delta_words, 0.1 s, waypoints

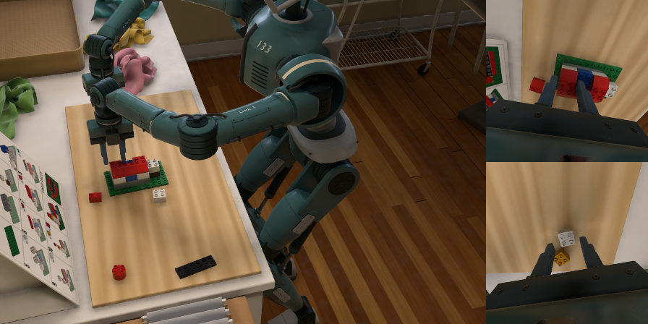R -372 1169 1579, 0 100 0, -89 0 -45, 47. L -312 1145 1325, 0 100 -1, 95 0 31, 35. Base. Camera 2035, 2 66 75, 100 -3 0

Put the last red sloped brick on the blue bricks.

R right 0 L left 6 up 14 near 12 cw 8 tipright 1 close 22 B501500500
